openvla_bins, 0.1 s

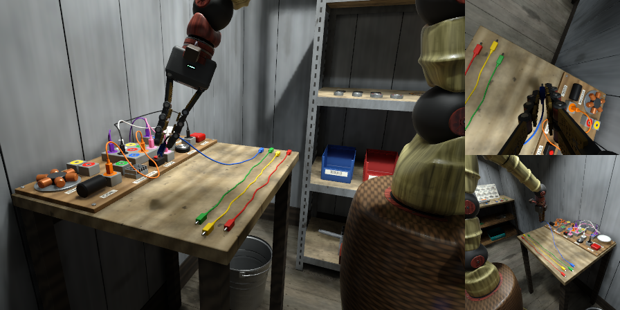R -138 -36 641, -36 93 6, -93 -34 -16, 11. Base. Camera 310, 0 -95 -31

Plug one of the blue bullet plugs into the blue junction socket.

121 119 135 140 122 127 0 128 128 128
